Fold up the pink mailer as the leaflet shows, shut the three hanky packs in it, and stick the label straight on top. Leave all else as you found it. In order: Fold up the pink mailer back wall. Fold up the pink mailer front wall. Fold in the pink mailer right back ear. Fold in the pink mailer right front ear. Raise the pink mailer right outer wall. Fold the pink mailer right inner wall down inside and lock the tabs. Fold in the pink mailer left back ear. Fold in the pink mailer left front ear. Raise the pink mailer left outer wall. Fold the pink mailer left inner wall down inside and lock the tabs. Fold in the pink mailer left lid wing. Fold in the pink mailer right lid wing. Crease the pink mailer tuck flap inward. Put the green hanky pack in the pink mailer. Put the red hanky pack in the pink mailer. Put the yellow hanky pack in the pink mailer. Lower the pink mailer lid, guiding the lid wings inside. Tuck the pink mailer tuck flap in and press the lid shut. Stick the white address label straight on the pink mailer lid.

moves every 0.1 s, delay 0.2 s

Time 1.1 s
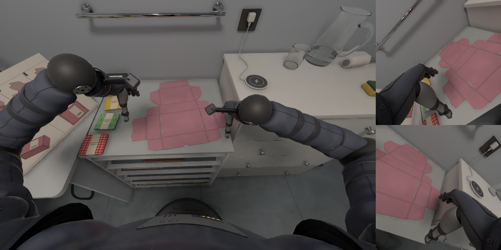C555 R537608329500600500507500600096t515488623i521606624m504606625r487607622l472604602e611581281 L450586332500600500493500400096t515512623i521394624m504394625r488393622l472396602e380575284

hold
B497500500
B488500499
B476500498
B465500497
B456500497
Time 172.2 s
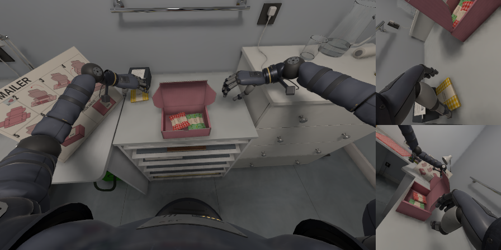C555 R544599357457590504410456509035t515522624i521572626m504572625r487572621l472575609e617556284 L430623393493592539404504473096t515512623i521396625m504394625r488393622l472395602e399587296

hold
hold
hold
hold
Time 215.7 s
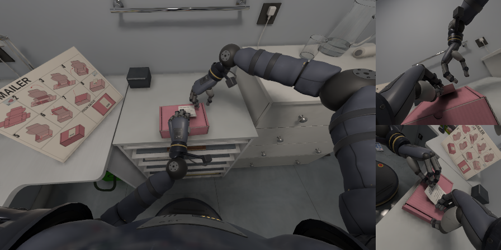C555 R511611356514599500401514492030t515525624i521570626m504570626r488570622l472572609e584549308 L499614339519549585514584448000t515458624i522448625m504446625r488446621l472450609e429628239

R493519494
R502521496
R502518499
R501511500
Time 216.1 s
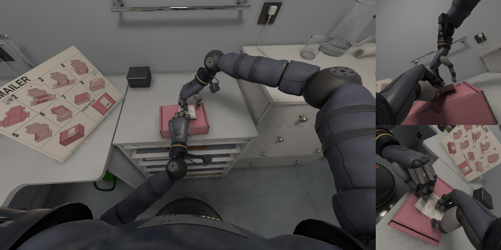C555 R504617355514599501401514493029t515525624i521569625m504570626r488570622l472572609e580551310 L499615338519552583515582445000t515459624i522448625m504446625r488446621l472450609e429628238

L500498500t502489496
hold
Ri500504501
Lt501491497i499507497l500501500
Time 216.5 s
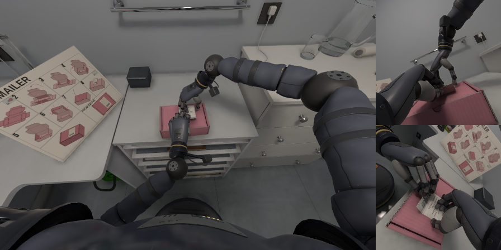C555 R503618355513599501401513493028t515525624i521567625m504569625r488570622l472572609e580553310 L499615339519552583515582445000t515459624i522448625m504447625r488446621l472450609e429628239

Ri500505501m500501500 Lt500497499i500502499m500501499
Ri500506502 Lt500501500i500499500m500499500r500499500l500499500
Lt500502500i500498500m500498500r500497500l500497500
Ri500506502 Lt500503499i500496500m500496500r500496500l500495500
R502507501 Lt500503499i500495500m500495500r500495500l499495500
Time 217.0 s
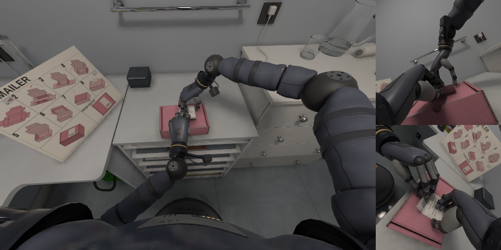C555 R503618355513599501401513493028t515525624i521567625m504569625r488570622l472572609e580553310 L499615339519552583515582445000t515461625i522448625m504447625r488446621l472450609e429628239

Ri500507501 Lt501505499i500492500m500493500r500494501l500490500
Lt501505500l500492500
Ri500508502 Ll500493500
Ri500508502 Ll501496500
